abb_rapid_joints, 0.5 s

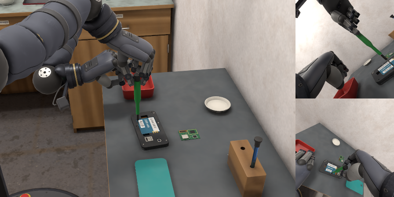R joints 42 44 -78 124 16 -76 71, 429 -108 1029, -1 1 -100, 99 17 -1, 3, tips 16 35 125, 15 61 125, 7 45 62, -10 43 56, -22 42 51. L joints 30 4 -110 77 -53 -115 108, 408 9 963, 78 31 -54, -55 -5 -83, 0, tips 21 -44 80, 18 -46 124, 6 -43 74, -10 -40 66, -22 -39 59. Torso joints 921. Base. Camera 509 -868 1489, -6 83 -56, 100 7 -1
T_ROB_R: MoveAbsJ [42.5,43.9,-78.0,124.0,16.0,-76.0,71.0], vmax, fine, tool0;
T_ROB_R: g_MoveTo 2.6;
T_ROB_R: Set_thumb [15.9,35.1,124.6];
T_ROB_R: Set_index [15.5,60.6,125.3];
T_ROB_R: Set_middle [6.7,44.8,62.3];
T_ROB_R: Set_ring [-10.3,43.3,55.9];
T_ROB_R: Set_little [-22.3,41.6,50.6];
T_ROB_L: MoveAbsJ [29.8,3.9,-110.5,76.5,-53.1,-115.0,108.3], vmax, fine, tool0;
T_ROB_L: g_MoveTo 0.0;
T_ROB_L: Set_thumb [20.8,-44.3,80.1];
T_ROB_L: Set_index [17.6,-46.5,124.1];
T_ROB_L: Set_middle [6.1,-43.3,74.5];
T_ROB_L: Set_ring [-9.9,-40.4,66.3];
T_ROB_L: Set_little [-22.3,-39.0,59.3];
Set_torso [920.7];
Set_base [0.0,0.0,0.0];

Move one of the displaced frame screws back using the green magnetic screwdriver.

T_ROB_R: MoveAbsJ [42.3,43.2,-78.2,124.2,15.5,-76.8,71.3], vmax, fine, tool0;
T_ROB_R: g_MoveTo 0.0;
T_ROB_R: Set_thumb [16.6,45.8,121.4];
T_ROB_R: Set_index [17.2,49.6,121.7];
T_ROB_R: Set_ring [-10.6,42.7,55.8];
T_ROB_R: Set_little [-21.8,41.6,50.9];
T_ROB_L: Set_thumb [20.8,-44.5,80.1];
T_ROB_L: Set_index [17.4,-47.6,124.9];
T_ROB_L: Set_middle [6.1,-43.3,74.4];
T_ROB_L: Set_ring [-9.9,-40.4,66.2];
Set_base [0.2,-0.1,0.0];
